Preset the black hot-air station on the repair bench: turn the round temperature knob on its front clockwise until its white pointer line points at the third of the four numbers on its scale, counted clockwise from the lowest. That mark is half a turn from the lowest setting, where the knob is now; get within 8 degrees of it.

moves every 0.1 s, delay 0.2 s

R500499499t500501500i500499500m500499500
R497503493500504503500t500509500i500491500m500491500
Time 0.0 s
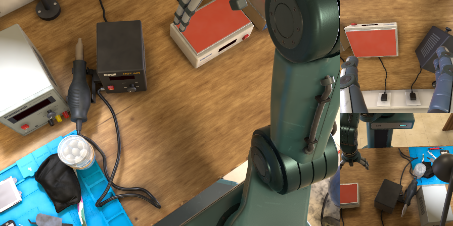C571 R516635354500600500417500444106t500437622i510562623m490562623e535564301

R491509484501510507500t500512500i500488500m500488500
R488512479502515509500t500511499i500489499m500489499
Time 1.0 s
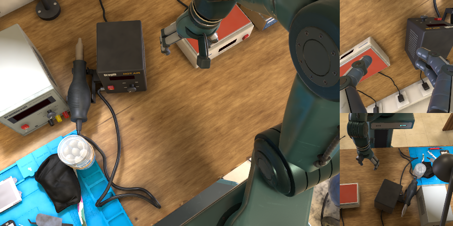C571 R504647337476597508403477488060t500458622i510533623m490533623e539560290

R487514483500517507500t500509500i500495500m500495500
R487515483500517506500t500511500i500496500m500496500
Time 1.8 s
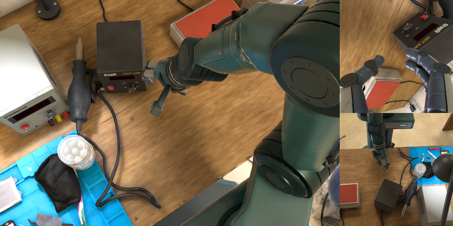C571 R492661323468591526416460537029t500476622i510520623m490520623e534561287

R486516490509515503500i500501500m500501500
R487516492511514503500
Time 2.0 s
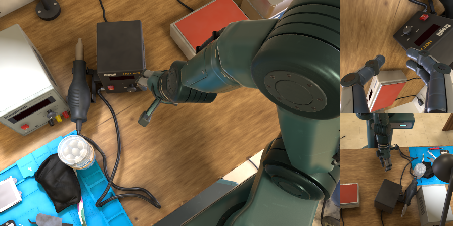C571 R489665321471589534422457546028t500477622i510520623m490520623e530563287

R488515494512513504500
R490514495513512505500
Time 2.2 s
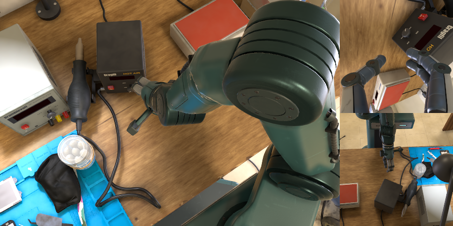C571 R486669319473586544429452551028t500478622i510521623m490521623e524566286

R491513496514511505500
R492512498515510506500
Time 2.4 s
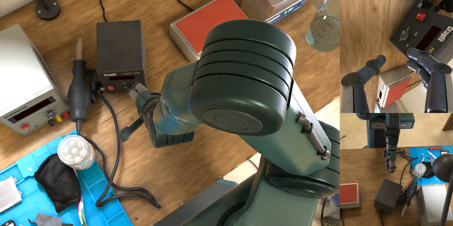C571 R484672318475580554436445553029t500478622i510521623m490521623e515570284

R494512500515509506500
R495511501515508507500
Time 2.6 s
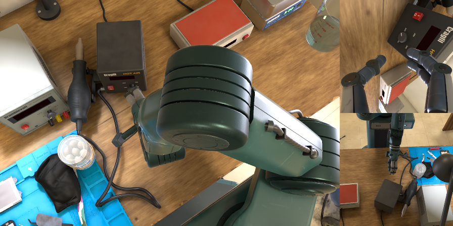C571 R482675317477573564443436552029t500478622i510521623m490521623e507575281

R495510501514508508500
R496509501514508510500
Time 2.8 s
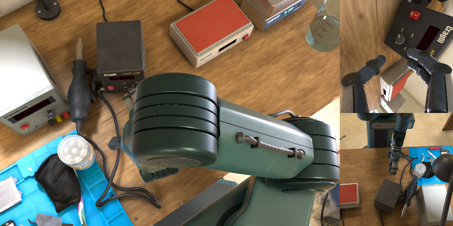C571 R480677318478564574449428548029t500478622i510521623m490521623e500582277

R497509502514508510500
R497508503513508511500
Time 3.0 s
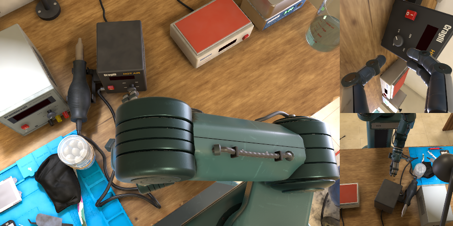C571 R479679318479554581457420543029t500478622i510521623m490521623e494589273

R498508504512508512500
R498507504511507512500
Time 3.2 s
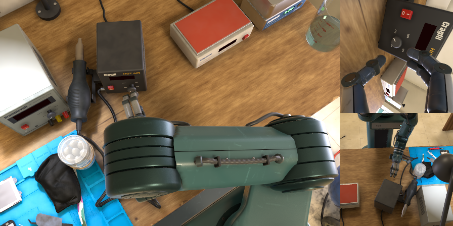C571 R478681319481544588467413536029t500478622i510521623m490521623e490597270

R498507504510507513500
R499505503508506510500
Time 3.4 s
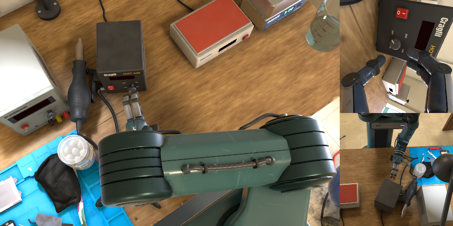C571 R477682320482534592477407530029t500478622i510521623m490521623e487604268

hold
hold
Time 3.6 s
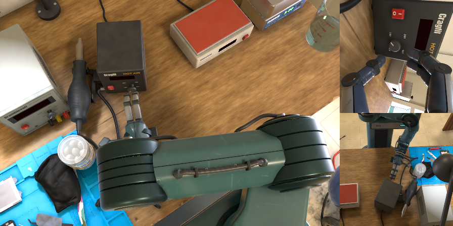C571 R477684321484526595487404524029t500478622i510521623m490521623e486610267

hold
hold
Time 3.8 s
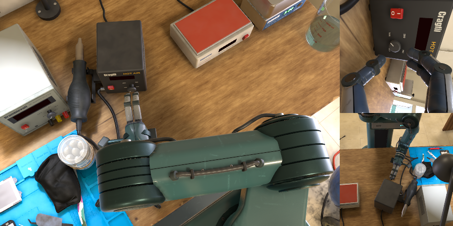C571 R477684321485524596489403522029t500478622i510521623m490521623e485613267

hold
R502499500
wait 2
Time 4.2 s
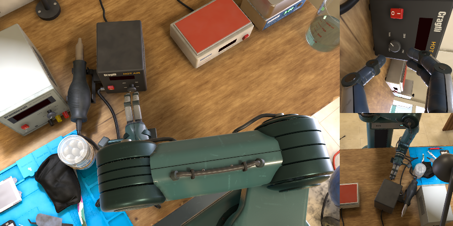C571 R477684321485524596489403522029t500478622i510521623m490521623e485613267

R500500501
R498505506503501500500
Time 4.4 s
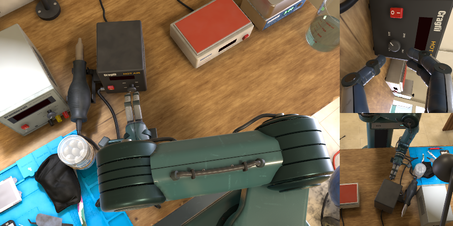C571 R477684321485524596489403523029t500478622i510521623m490521623e485613267

R497509511507502499500
R497508513509502499500
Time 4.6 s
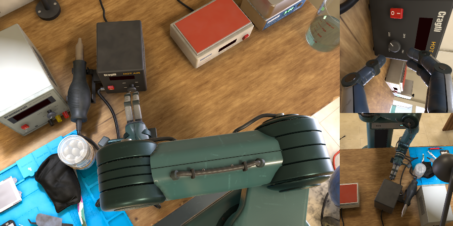C571 R477684322485523596489403522029t500478622i510521623m490521623e485613267

R497505513509502499500
R498503512509502499500
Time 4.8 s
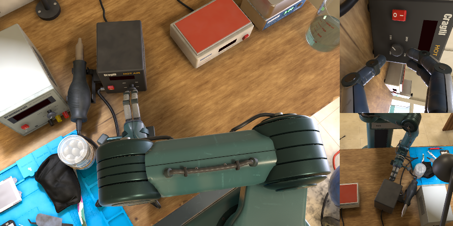C571 R476686324487517598489402516029t500478622i510521623m490521623e484617269

R500501511508502499500
R501500506
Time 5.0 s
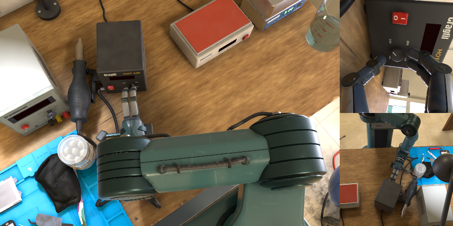C571 R475687327489511599488401510029t500478622i510521623m490521623e483622271

R501500501501501500500
hold
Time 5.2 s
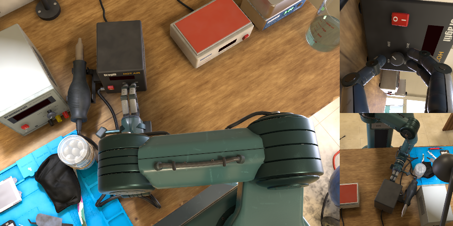C571 R474687330491506599487401504029t500478622i510521623m490521623e482626273

R502499500
Rt500504500i500496500m500496500
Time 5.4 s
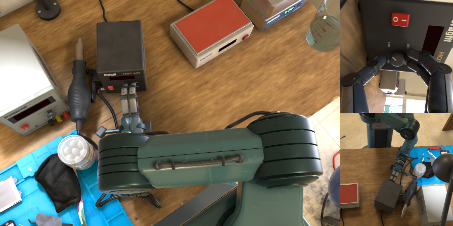C571 R474687329491505599488401504029t500478622i510521623m490521623e482627273

hold
Rt500504500i500496500m500496500
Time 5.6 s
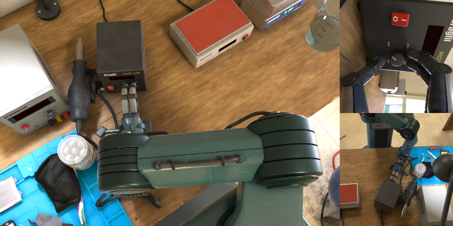C571 R475687330491505599488401504029t500478622i510521623m490521623e482627273

Rt500504500i500496500m500496500
Rt500504500i500496500m500496500
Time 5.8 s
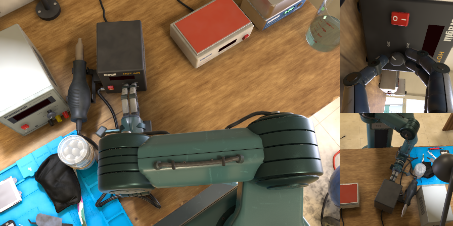C571 R475687330491505599488401504023t500481622i510518623m490518623e482627273

Rt500504500i500496500m500496500
Rt500499500i500496500m500496500
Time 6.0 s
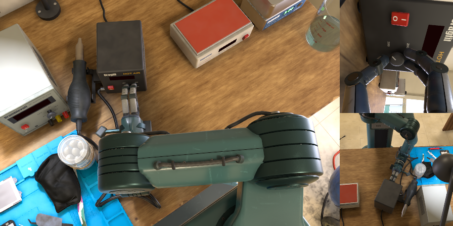C571 R475687330491505599488401504019t500483622i510516623m490516623e482627273

Ri500495500m500495500
Rt500504499i500498499m500498499
Rt500510497i500495498m500495498
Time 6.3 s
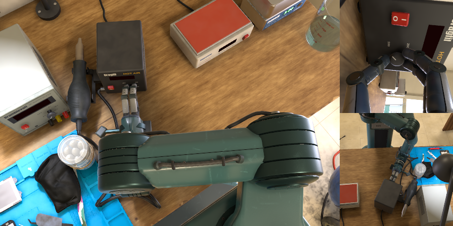C571 R475687329491505599488401504017t500483622i510514623m490514623e482627273

Rt500514495i500491496m500491496
Rt500514495i500490496m500490496
R501499500500500504500i500489496m500490496
R501499500499501522500
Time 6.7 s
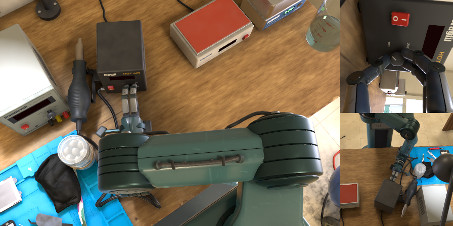C571 R475687330491506599487401504013t500485622i510513623m490513623e482627273

R501499499497502541500
R501499500497502550500i500490496e516502501
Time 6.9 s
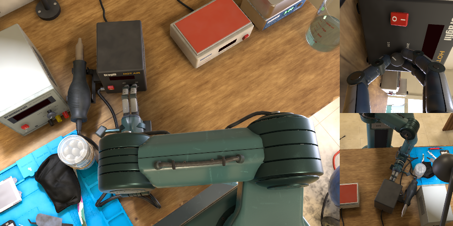C571 R475687330491505599494400505013t500485622i510513623m490513623e482627273

R501499500497503551500
R502499500496503551500
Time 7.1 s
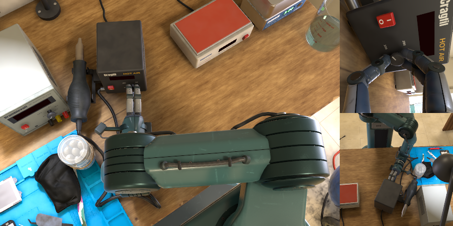C571 R474687330491506599529405508013t500485622i510513623m490513623e484627273

R501499500496503552500
R501498500496503552500
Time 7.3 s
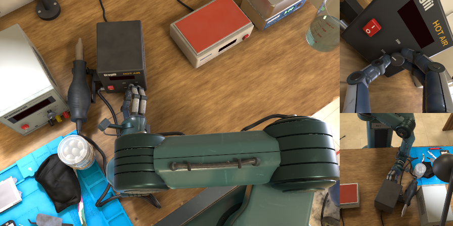C571 R474687330491505599563423510013t500485622i510513623m490513623e488627273

R502498500497502552500
R502498500497503552500
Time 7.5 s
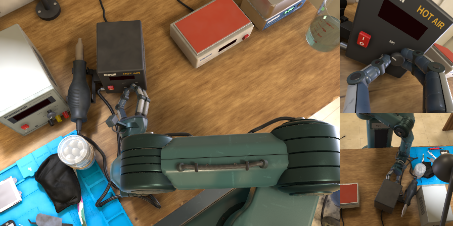C571 R474687330491506599588453510013t500485622i510513623m490513623e491628273

R502499500496503551500e501500500
R502499500496503551500e496498501
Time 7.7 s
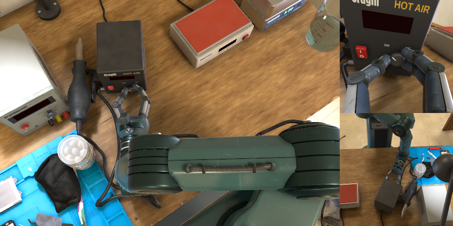C571 R474687330491505599599491510013t500485622i510513623m490513623e493628273

R502498500496503552500e498500500
R502499500496503552500e501499500
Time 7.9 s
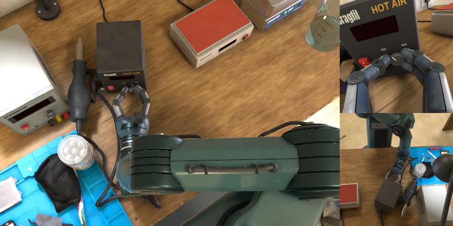C571 R474687330491505599595529507013t500485622i510513623m490513623e494628273

R502499500496503552500
R502499500496503552500
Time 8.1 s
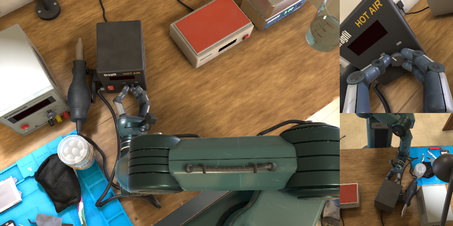C571 R474687330491505599577564504013t500485622i510513623m490513623e494628273

R502499500496503548500
R502499500498502530500
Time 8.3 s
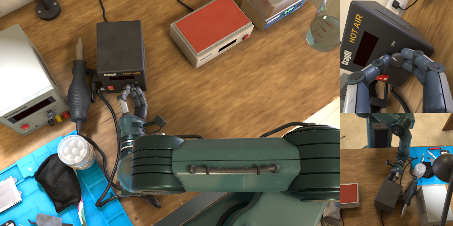C571 R474687330491505599546589500013t500486622i510513623m490513623e495628273

hold
hold
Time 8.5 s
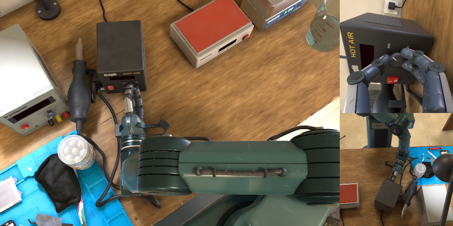C571 R475687330491505599516599496013t500486622i510513623m490513623e497629273

hold
R502499499t500506497i500495498m500494498
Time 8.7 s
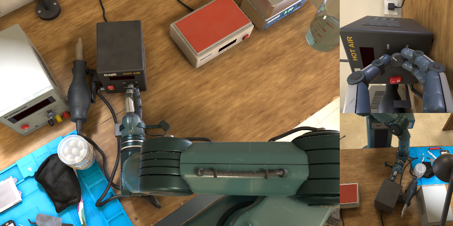C571 R475687330491505599512599496013t500486622i510513623m490513623e498629273

R502499498t500501500i500499500m500499500
R502499496t500498500i500501500m500501500
R502498493t500497500i500503500m500503500
R502496486t500496500i500504500m500504500
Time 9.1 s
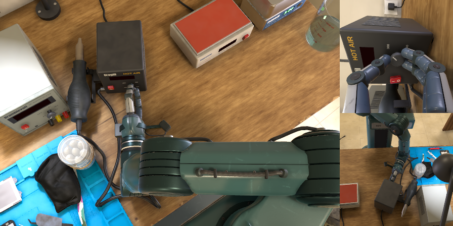C571 R475687329491505599512599496014t500485622i510514623m490514623e498629272

R503492478t500492500i500509500m500508500
R503485471t500488500i500513500m500512500
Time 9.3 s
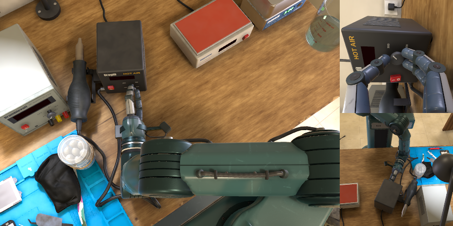C571 R475686328491505599512599496016t500484622i510514623m490515623e498629271

R503478468e497477475
R503473469e494471475
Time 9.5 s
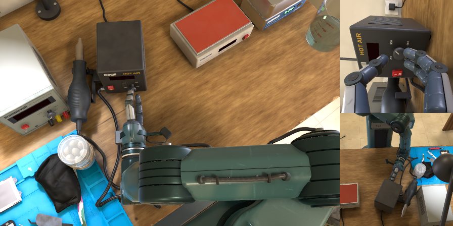C571 R476685323491505599512599496023t500480622i510518623m490519623e498627268

R502470471
R502473477
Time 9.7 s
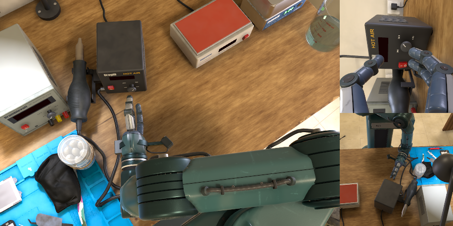C571 R476680316491505599512599496038t500473622i510526623m490526623e497622262

R502478485
R502488493
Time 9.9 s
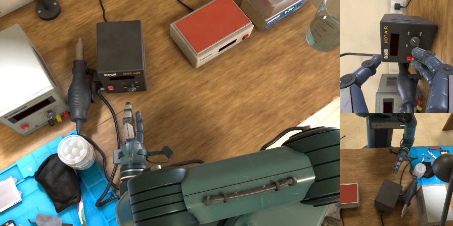C571 R477674310490505599512599496042t500471622i510528623m490528623e496615257

R501496498
hold
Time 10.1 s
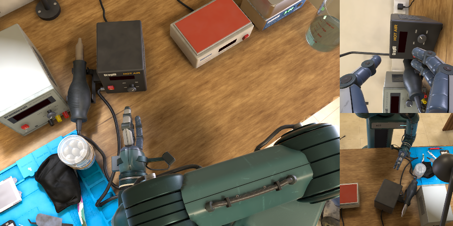C571 R477669306491505599512599496043t500471622i510529623m490528623e496610255

hold
hold
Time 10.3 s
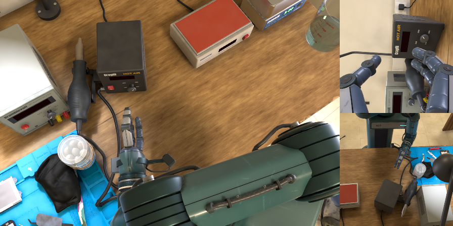C571 R477668306491505599512599496043t500471622i510529623m490528623e496609254

hold
hold
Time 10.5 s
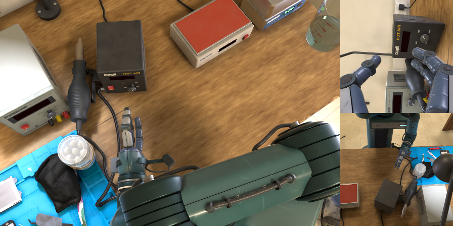C571 R477668306491505599512599496043t500471622i510529623m490528623e496610254

hold
hold
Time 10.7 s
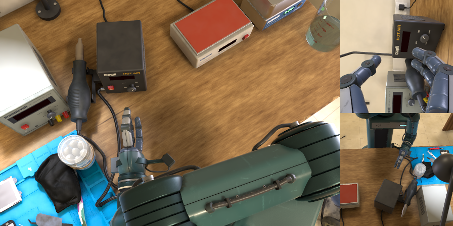C571 R477668306491505599512599496043t500471622i510529623m490528623e496610254

hold
hold
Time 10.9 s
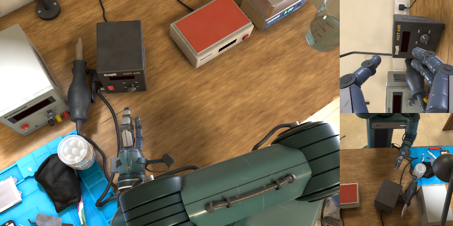C571 R477668306491505599512599496043t500471622i510529623m490528623e496610254

hold
hold
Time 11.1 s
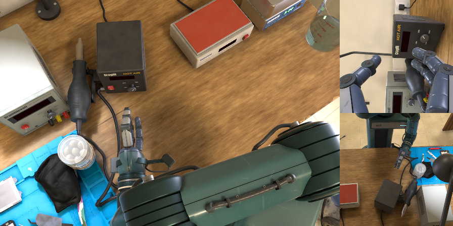C571 R477668306491505599512599496043t500471622i510529623m490528623e496610254

done
